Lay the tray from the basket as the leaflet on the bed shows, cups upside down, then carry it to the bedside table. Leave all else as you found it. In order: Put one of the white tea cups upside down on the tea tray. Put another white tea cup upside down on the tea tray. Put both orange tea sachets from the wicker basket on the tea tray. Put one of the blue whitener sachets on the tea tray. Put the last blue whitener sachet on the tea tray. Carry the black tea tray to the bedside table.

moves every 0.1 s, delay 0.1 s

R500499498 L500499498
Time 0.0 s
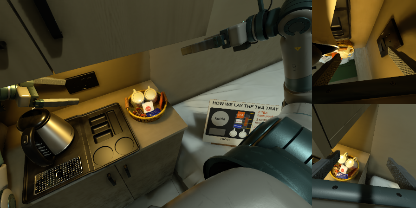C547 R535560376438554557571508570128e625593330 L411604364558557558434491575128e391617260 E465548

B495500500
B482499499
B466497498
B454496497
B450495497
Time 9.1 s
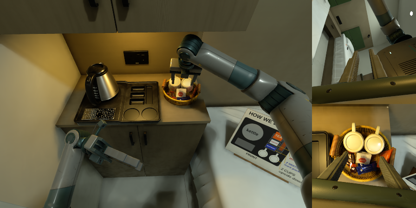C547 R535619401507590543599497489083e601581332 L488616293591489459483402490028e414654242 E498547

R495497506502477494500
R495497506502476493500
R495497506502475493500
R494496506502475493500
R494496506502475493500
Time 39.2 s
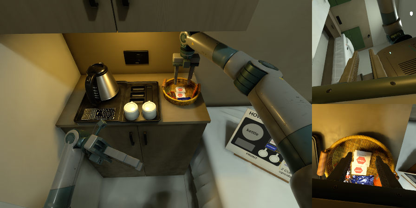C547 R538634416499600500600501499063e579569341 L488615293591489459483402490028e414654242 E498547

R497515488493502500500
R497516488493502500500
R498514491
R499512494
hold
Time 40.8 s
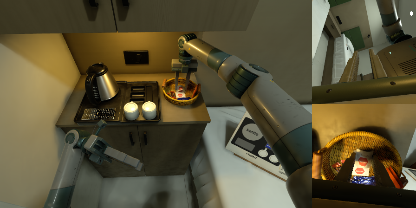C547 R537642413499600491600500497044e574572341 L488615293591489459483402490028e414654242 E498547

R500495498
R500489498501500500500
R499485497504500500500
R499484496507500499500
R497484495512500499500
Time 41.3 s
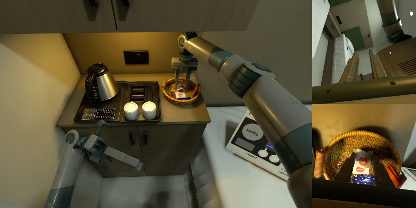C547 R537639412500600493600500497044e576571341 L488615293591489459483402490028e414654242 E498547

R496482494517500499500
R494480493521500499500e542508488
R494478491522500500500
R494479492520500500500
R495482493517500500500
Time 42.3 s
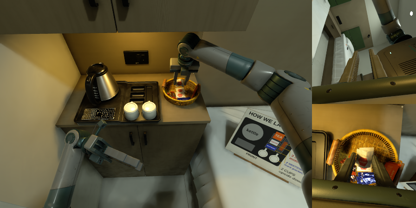C547 R533628409502595531600500496044e598574335 L488616293591489459483402490028e414654242 E498547

R490493496502499500500
R478487492504497500500
R463480488507496500500
R453477485508495500500
R445481483507495500500
R441488483506496500500
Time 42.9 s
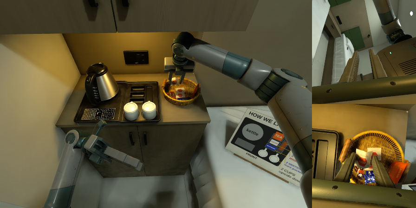C547 R524623407500593536600500500044e595573336 L488616293591489459483402490028e414654242 E498547

R438498484504497500500
R436506486503498500500
R435514489
R436521491
R439525494
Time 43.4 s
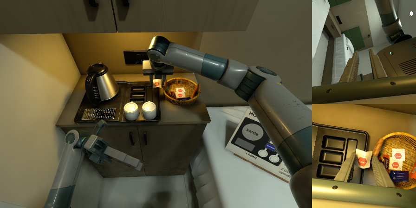C547 R497624401499591542600499504044e574575341 L488616293591489459483402490028e414654242 E498547

R444526495501500501500
R454524497
R465522497
R478521498
R488521498
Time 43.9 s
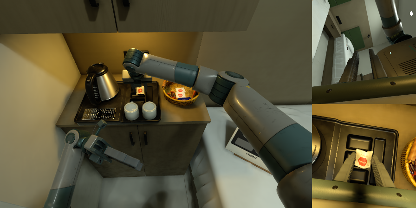C547 R478634400499591542600500504044e557579340 L489616293591489459483402490028e415654242 E498547

R495520499
R499518499
R500512499
R500506498500500500508
hold
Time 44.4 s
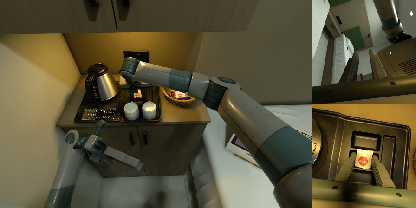C547 R475641399498591542600500504045e555583339 L489616293591489459483402490028e414654242 E498547

R501499499
hold
R501497499
R501491496
R502484493
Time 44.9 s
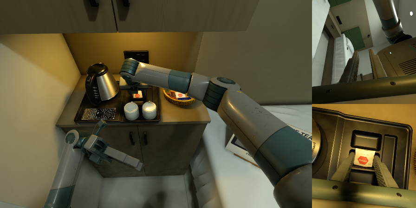C547 R475641399499591542600500504052e555583339 L489616293591489459483402490028e414654242 E498547

R505478492
R510474494
R520470498
R529466504500500500508
R539466508499499500500
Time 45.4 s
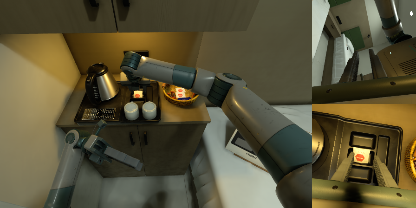C547 R480631398499590543600500504060e561578341 L489616293591489459483402490028e415654242 E498547

R545468511
R553475514498498500500
R558482516497498500500
R564488517496497500500
R566491518496497500500
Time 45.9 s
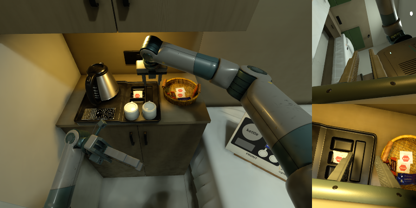C547 R498622403498591540600500506060e574573341 L488616293591489460483402490028e414654242 E498547

R564495518495496500500
R559501516493497499500
R553510514490497499500
R547517512487497498500
R542525511483497498500
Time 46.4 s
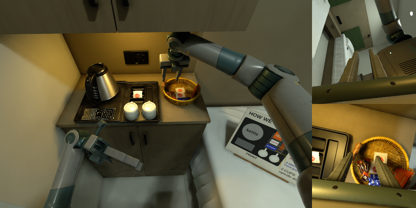C547 R521622410496595531599500511060e590571338 L488616293591489460483402490028e414654242 E498547

R539529509482497498500
R533527507483498498500
R526521504487498498500
R516512502492499498500
R508505500496499499500
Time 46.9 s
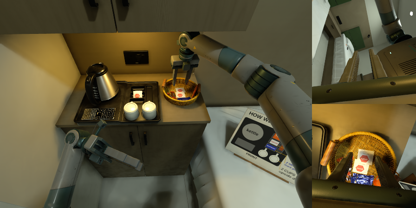C547 R535633414498600509599501514060e588571339 L488616293591489460483402490028e414654242 E498547

hold
hold
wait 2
R499506499497501499466
R499512499494501499500
R498518498492502499500
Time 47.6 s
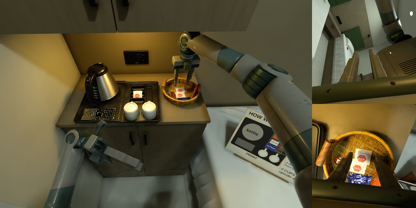C547 R537634414499600506599500515060e586571339 L488616293591489459483402490028e414654242 E498547

R499519498492501499500
R499518498495501499500
R500514499
R500509499
R501504500
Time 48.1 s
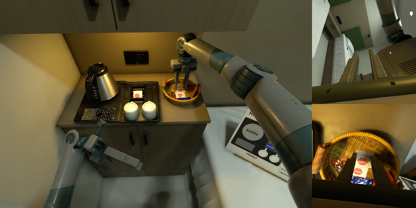C547 R536642414500600497599500513026e577573341 L488616293591489459483402490028e414654242 E498547

R502501504
R504500508
R505500512
R505500512
R504500508
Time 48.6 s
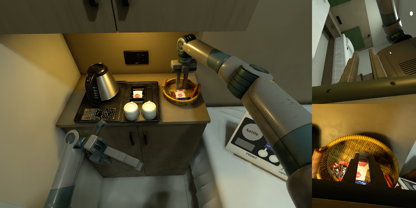C547 R537643416500600497599500513026e574572341 L488616293591489459483402490028e414654242 E498547

R503498504500500500536
R502490501
R501481499501500500500
R500476495502500500500
R500476491504500500500
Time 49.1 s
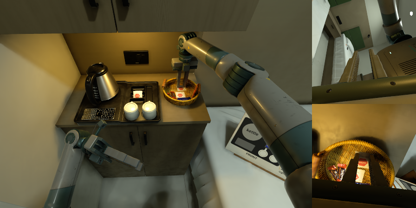C547 R538641419500600497599500513027e571570342 L488616293591489459483402490028e414654242 E498547

R500483490
hold
hold
hold
hold
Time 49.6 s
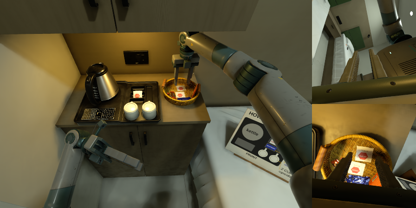C547 R538635416500600500599500513062e578569341 L488616293591489459483402490028e414654242 E498547

hold
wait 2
R501506499
R501513499500501501500
R502519499
R502519499
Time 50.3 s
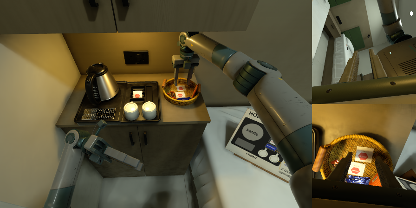C547 R538637416500600500599500513062e578570341 L488616293591489459483402490028e414654242 E498547

R501516499
R500512498
R500507499
hold
hold
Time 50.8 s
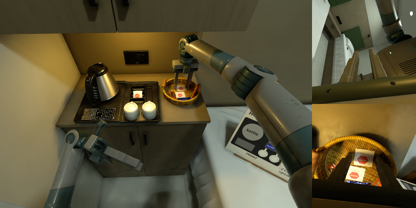C547 R538643416500600500599501512062e578573341 L488616293591489459483402490028e414654242 E498547

hold
R501499498500500500482
hold
hold
hold
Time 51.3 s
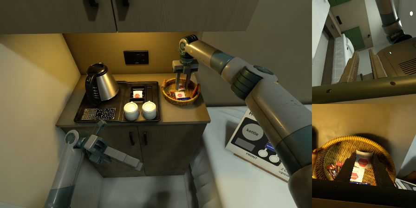C547 R538643417500600500599500512044e578573341 L488616293591489459483402490028e414654242 E498547

R500498499
R500493498501500500500
R499487498502500500500
R499484497504500500500
R497483495507500501500
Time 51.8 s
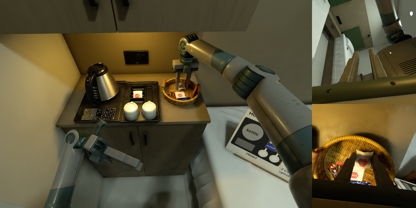C547 R538641416500600501599500512044e579572340 L488616293591489459483402490028e414654242 E498547

R495481491511500501500
R494479489515500502500
R493477487517500502500
R493477487517500503500
R494480488514500503500
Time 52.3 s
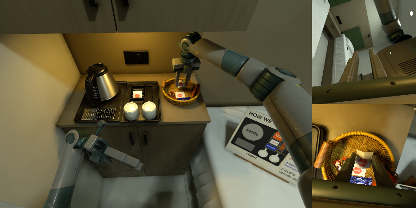C547 R536634413498598519599499512044e592572337 L488616293591489459483402490028e414654242 E498547

R495484491511500502500
R497490494507500501500
hold
hold
hold
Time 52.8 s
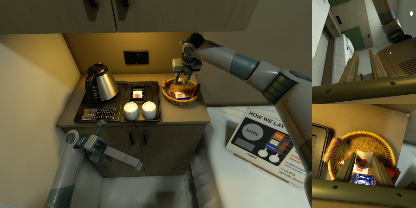C547 R535629411496595531599500512044e601573334 L488616293591489459483402490028e414654242 E498547

hold
R490493496502501500500
R478487492504503501500
R463479488507504501500
R453476485509505501500
R445479483509505500500
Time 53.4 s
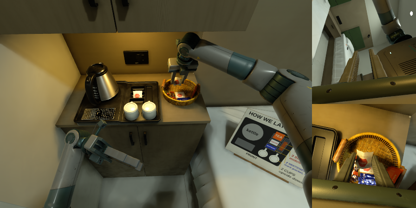C547 R527625409496593536600500509044e599573335 L488616293591489459483402490028e414654242 E498547

R441485482508504500500
R437494483506503500500
R435502484504502501500
R434511487
R435517490
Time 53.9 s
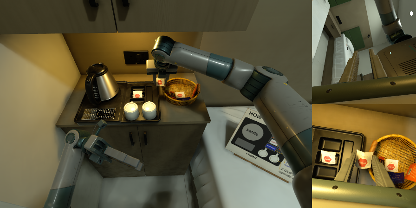C547 R503622402498590544600500504044e584573339 L488616293591489459483402490028e414654242 E498547

R437520493501500500500
R441520495
R451520496
R463519497
R477519498
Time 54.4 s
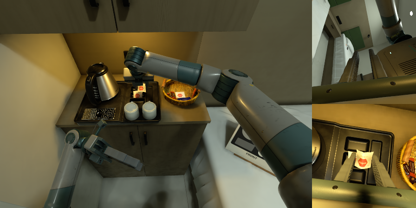C547 R480630400499589545600500504044e562577341 L489616293591489459483402490028e415654242 E498547

R488519499
R495519499
R499518499
R500512499
R501506499500500500509
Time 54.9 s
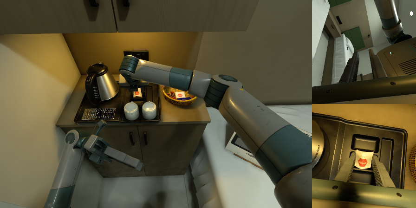C547 R475638400498589545600500504044e556581340 L489616293591489459483402490028e414654242 E498547

R501501499
hold
hold
R501497498
R501491495
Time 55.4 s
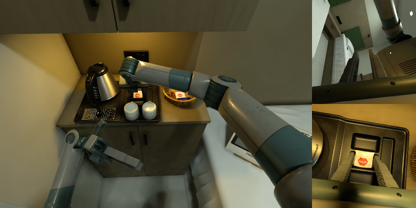C547 R475639400498589545600500504053e556582340 L489616293591489459483402490028e414654242 E498547

R502484492
R505479492
R510477494
R519475499
R528473503500500500507
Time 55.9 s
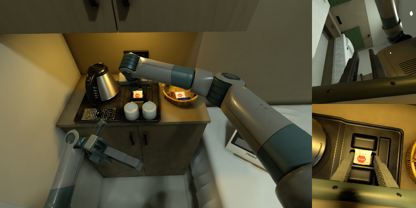C547 R477632398498589545600500504053e558579341 L489616293591489459483402490028e414654242 E498547

R538472507
R548473510499500500500
R555478512497500500500
R562485512495500500500
R565489512494499500500
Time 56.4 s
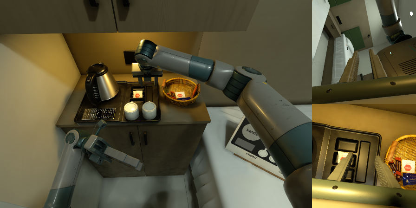C547 R493623402498590544600500504060e571574341 L488616293591489460483402490028e414654242 E498547

R566492512494499500500
R562496510493499500500
R557502507491500500500
R550510504488500499500
R544518501485500499500
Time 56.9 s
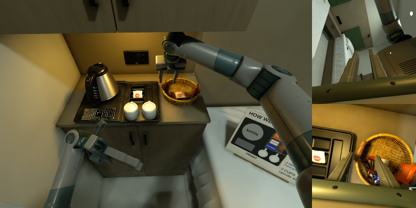C547 R518621406498594534600500505060e589571339 L488616293591489460483402490028e414654242 E498547

R539525498483499499500
R536528496482499499500
R531526495484500499500
R524521495487500499500
R515513496
